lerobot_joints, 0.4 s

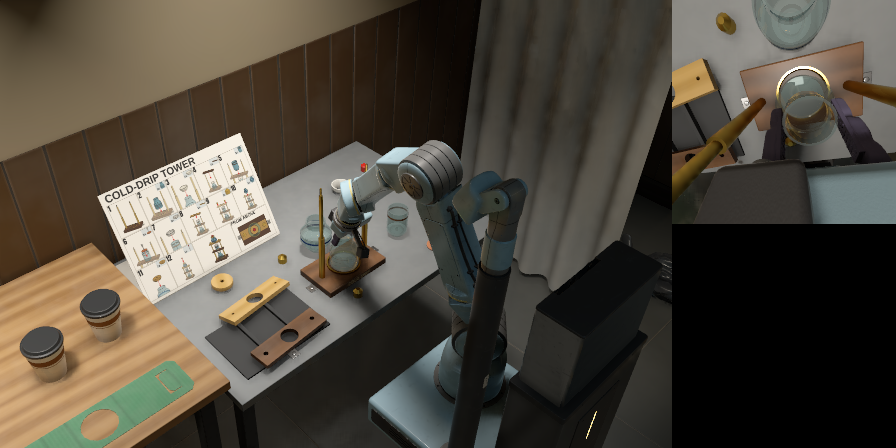R joints -39 16 -42 127 22 25 -31, 497 19 117, 37 0 -93, -1 -100 0, 47. Torso joints 315. Base. Camera -513 946 1285, 57 -52 -63, -67 -74 0
{"j1.pos": -39.4, "j2.pos": 15.9, "j3.pos": -42.3, "j4.pos": 126.7, "j5.pos": 22.5, "j6.pos": 25.1, "j7.pos": -30.8, "grip.pos": 65, "t1.pos": 315.2, "forward.pos": 0.0, "left.pos": 0.0, "turn_left.pos": 0.0}

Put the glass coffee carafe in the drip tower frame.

{"j1.pos": -37.2, "j2.pos": 16.8, "j3.pos": -40.6, "j4.pos": 126.2, "j5.pos": 24.1, "j6.pos": 24.6, "j7.pos": -32.5, "grip.pos": 52, "t1.pos": 315.2, "forward.pos": 0.1, "left.pos": -0.2, "turn_left.pos": 0.0}
